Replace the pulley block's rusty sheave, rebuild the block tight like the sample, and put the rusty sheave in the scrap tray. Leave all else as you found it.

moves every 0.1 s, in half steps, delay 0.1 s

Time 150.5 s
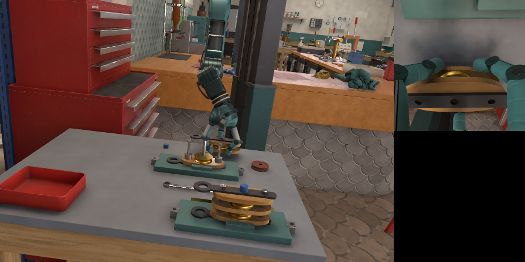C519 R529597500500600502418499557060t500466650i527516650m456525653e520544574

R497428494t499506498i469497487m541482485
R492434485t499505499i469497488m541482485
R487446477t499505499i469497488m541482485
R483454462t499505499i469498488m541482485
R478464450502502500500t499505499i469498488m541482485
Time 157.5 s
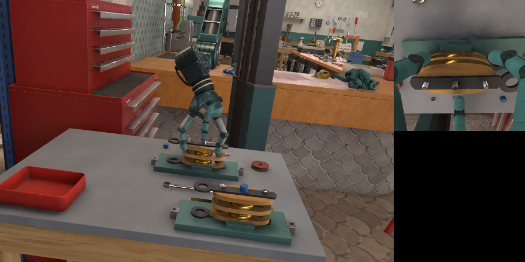C519 R512582466501600501420500559094t500446652i547527652m451529652e511528541

R500478500
R500490498
R500498500500500500500
R500500500
hold
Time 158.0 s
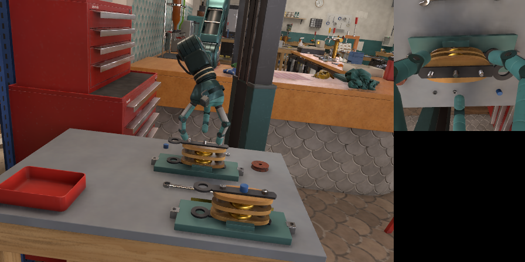C519 R512576466500600500420500559092t500446652i547527652m452528652e511528541

Rt500496501i503502501m498501501
Rt500487502i511506502m489506502
Rt500478501i520511501m481511501
Rt500478500i522513499m478513499
Rt500481498
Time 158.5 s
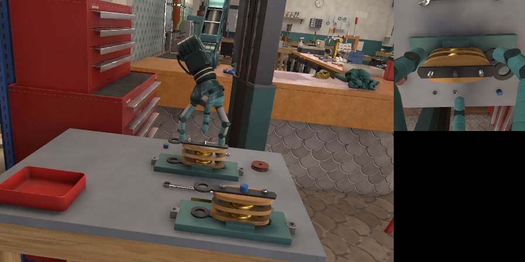C519 R512576466500600500420500559115t500434654i557533654m443533654e511528541

hold
hold
Rt500499500
hold
R502500502t500505500i498499500m502499500
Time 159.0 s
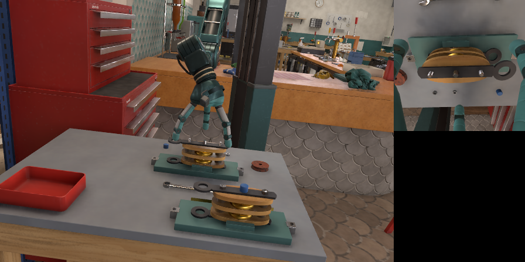C519 R512576466500600500420500559148t500415652i572542652m428542653e511528541

R510494513500496500500t500512500i493496500m507496500
R517490528500490500500t500512500i489494500m510494500
R532488547500484500500t500510500i490494500m510494500
R544492565500478500500t500506500i490494500m509495500
R551496577500474500500t500505500i490494500m509495500
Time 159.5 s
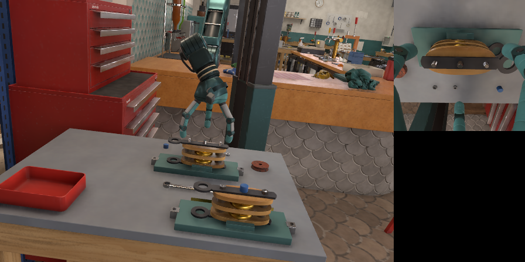C519 R517574473500600500415500552125t500429653i561535653m438536653e514533548

R554500580502474500500t500505500i490494500m510494500
R551514577502474500500t500506500i490494500m510495500
R546530569502476500500t500507500i490494500m510494500
R539552560502474500500t500508500i490494500m510494500
R534570552500472500500t500508500i490494500m510494500
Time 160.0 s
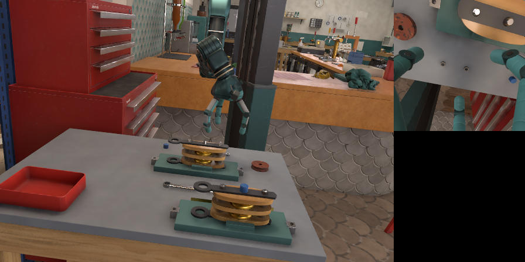C519 R529577492500600500406500533100t500437653i548528652m451528653e519540560

R529580543500474498500t500508500i490494495m510494497
R522578532500476498500t500508499i490494490m510494491
R512562521500482500500t500508500i490494486m510494487
R507544511500488500500t500511497i490494488m510494486
R505524506t500512493i490494493m510494491
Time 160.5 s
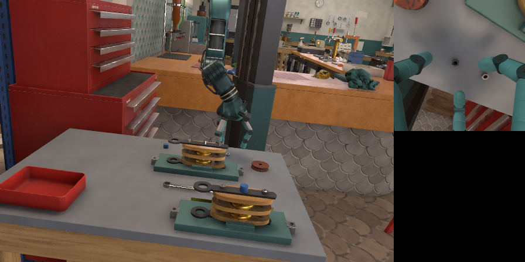C519 R536597502500600500401500510064t500451652i531518641m468518643e521543570

R502508502500498500500t500512490i490495497m510494496
Rt500512487i495497499m509495499
Rt500511491i495497500m505497500
Rt500509494i496498500m505497500
Rt500507498
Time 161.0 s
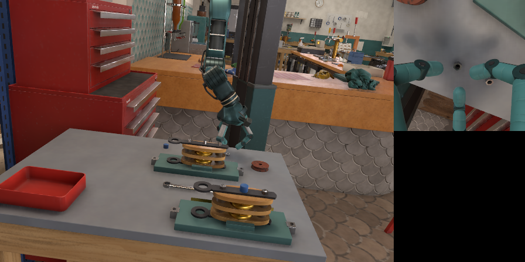C519 R536599503500600500400500508034t500470638i520512637m480511637e521543570

Rt500505499m502499500
Rt500505500
Rt500502500m501500500
R500502500500496500500t500505497i494496496m506496496
R500508500500486500500t500503500i499500500m500500499
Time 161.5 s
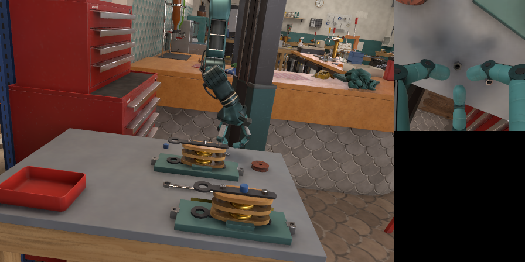C519 R536599503500600500400500508025t500477637i518510636m483510637e521543570

R502514500500476500500t500505498i494497497m505497497
R504520502500468500500t500501502i503502502m497502502
R504520502500468500500t500500501
R502520502502476500500
R500518500500488500500
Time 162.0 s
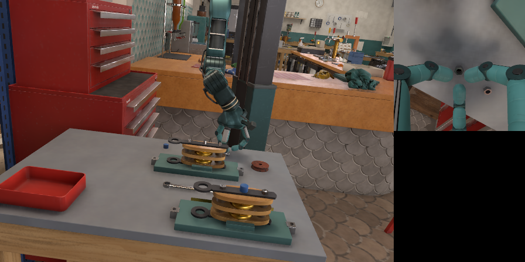C519 R537603503500600500401500487020t500481636i516509636m485509636e521542567

R500518500500496500500
R500518500
R500510500
hold
hold
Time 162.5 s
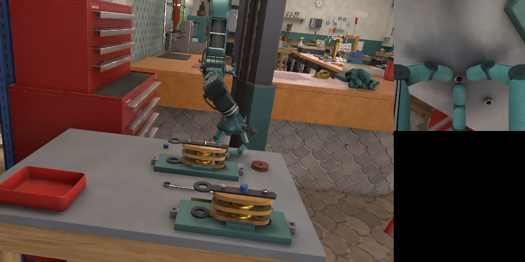C519 R537607503500600500402500481023t500480636i517510636m483510636e521542565

Rt500505500i496498500m504498500
hold
Rt500505500i496497500m504497500
Rt500504500i495497500m504497500
Rt500504500m504497500
Rt500504500i495497500m504497500
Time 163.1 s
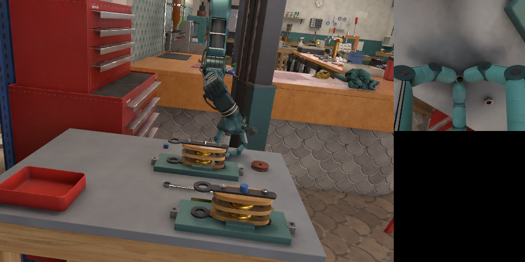C519 R537607503500600500402500481012t500486637i513508637m487507637e521542565

Rt500500499i498499498m502499498
Rt500504496i493496494m506496494
Rt500507493i489494490m511494490
Rt500509493i488493490m512493490
Rt500508494m511493491
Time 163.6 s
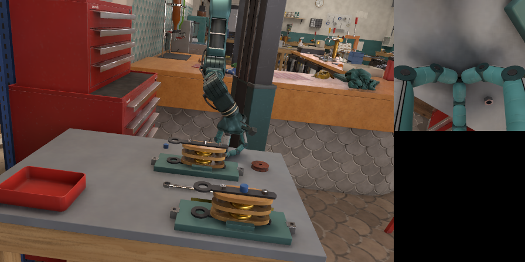C519 R537607503500600500402500481008t500488636i511506636m489506636e521542565

hold
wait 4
R500502498
hold
hold
R500488500
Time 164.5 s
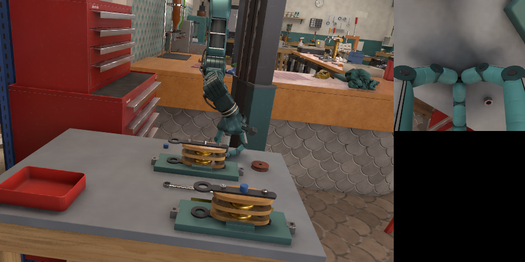C519 R537607503500600500402500481008t500488635i511506636m489506636e521542565

R500476498500498500500
R498470496500496500500
R497466494500492500500
R497450490500492500500
R496432484
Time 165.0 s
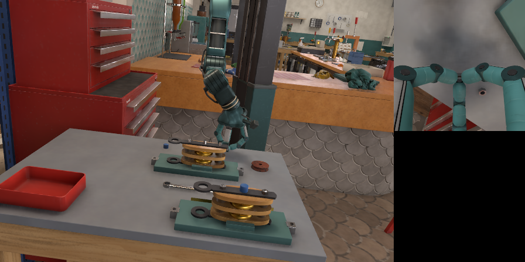C519 R537600502500600500403500477008t500488635i511506636m489506636e521541564

R491420475500510500500
R488420467500524500500
R485434455500524500500
R479454444502514500500
R476476432502498500500
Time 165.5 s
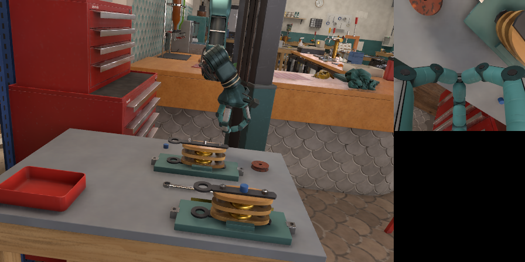C519 R533580492500600500400500490008t500488635i511506636m489506636e519537554

R475490426500484500500
R478498434498476500500
R482500448498472500500
R483504458500466500500
R485506459500460500500
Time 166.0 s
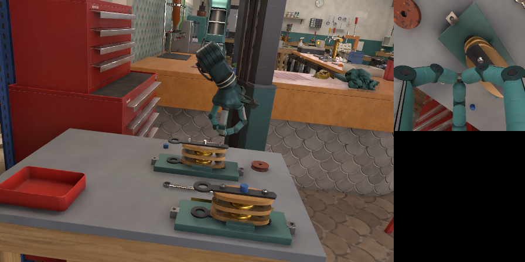C519 R528579477500600500404500472008t500488635i511506636m489506636e517527539

R488506465500462500500
R491508473500466500500
R494506485498466500500
R497504492498466500500
R500502498500470500500
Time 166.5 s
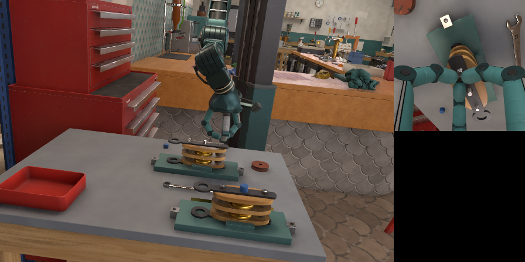C519 R526581469500600500420500439008t500488635i511506636m489506636e516512524

R500500500500476500500
R500500500500486500500
hold
hold
hold
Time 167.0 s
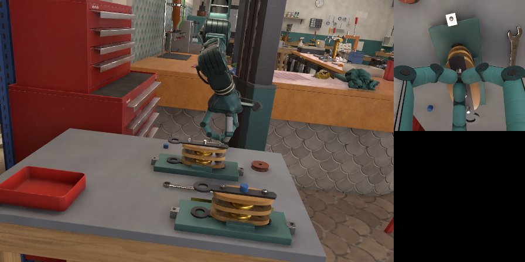C519 R526581469500600500428500431008t500488635i511506636m489506636e517508521

hold
R500504500
R500508500
R500510500
R500510500
R500508500
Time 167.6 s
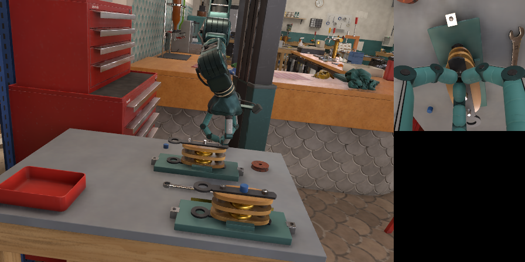C519 R526583469500600500428500431008t500488635i511506636m489506636e517507520

R500508500
R500506500
hold
hold
R500502498500536500500
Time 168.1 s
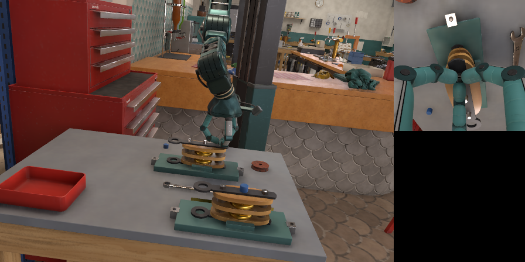C519 R526584469500600500428500431008t500488635i511506636m489506636e517505519

R500504498500574500500
R498502498498594500500
R498504498500606500500
R498504498500614500500
R498502498500618500500
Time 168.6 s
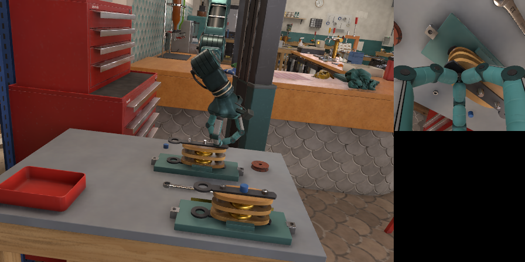C519 R526584469499600500400499497008t500488635i511506636m489506636e515521532

R498502498498618498500
R498502498498618500500
R498502498498618500500
R498502498498618500500
R498502498498596500500
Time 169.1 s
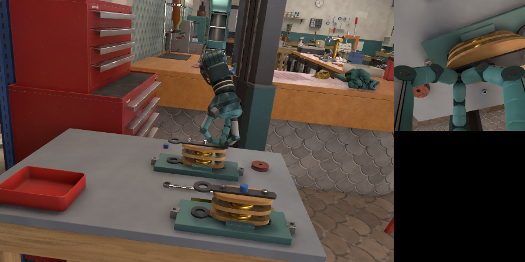C519 R526584469500600501458499591008t500488635i511506636m489506636e520535550

R498502498498552500500t500508495i489492491m511492492
Ri489492491m511492492
Ri489492491m511492492
Ri489492491m511492492
R498500498t500504497i494495495m506495495
R498496498t500501500i499499500m501499500
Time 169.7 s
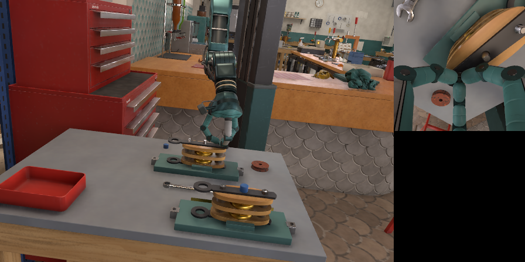C519 R526584469500600500480500598008t500488636i511506636m489506636e522536552

R498496498500478500500t500499500i501500500m499500500
R498496498500434500500t500498500i502501500m499501500
R498498500502400500500t500497500i503502500m498501499
R498500500500386498500t500496500i503502500m498501500
R500500498500384498500m497502500
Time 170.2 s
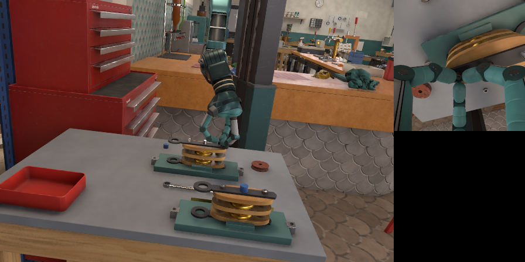C519 R525584469499600501435499576012t500486636i513507636m488507636e519534549

R502500498500384498500i502501500
R502498498500386498500
R500498500500386500500t500499500
R500498500500388500500t500499501
R500500498502394500500
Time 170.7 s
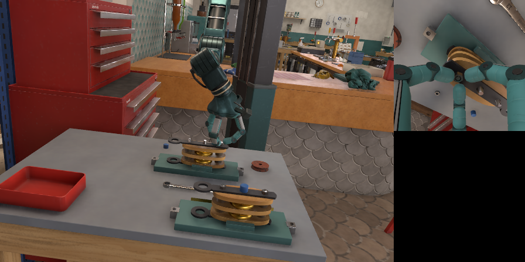C519 R525584469499600500402499481017t500483636i515509636m485509636e515522533

R502498498502408500500
R502498502502444498500
hold
R500500502500498500500
hold
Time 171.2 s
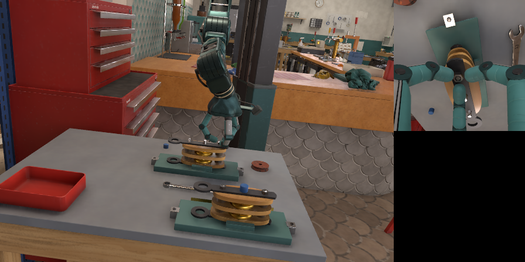C519 R526583469500600500426501433018t500482636i515509636m485509636e517506520

hold
R500502500t500503500i498499500m503499500
R500504500t500505500i496498500m504498500
R500502500500506500500t500505500
R500500500500520500500t500502498i497498498m503498498
